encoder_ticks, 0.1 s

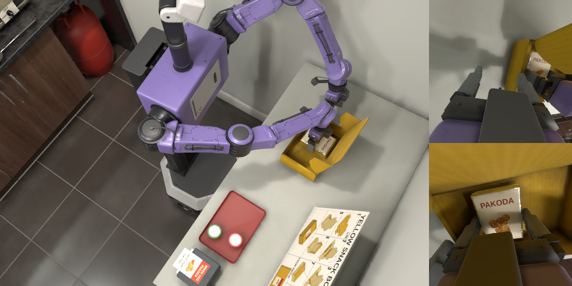R joints 84 -20 76 37 -61 -91 93, 547 139 36, 7 -1 -100, -13 -99 0, 94. L joints 134 31 12 99 -20 -33 10, 555 269 77, 22 -24 -94, -13 -97 22, 78. Torso joints 778. Base. Camera 607 -582 1531, -26 31 -91, 87 50 -8
3001,1817,2916,2464,1357,1008,3102,94,3575,2406,2186,3177,1820,1675,2159,78,778,0,0,2048

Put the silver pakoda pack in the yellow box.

3075,1856,2936,2551,1414,954,3161,94,3572,2398,2183,3176,1817,1682,2163,78,778,0,0,2048
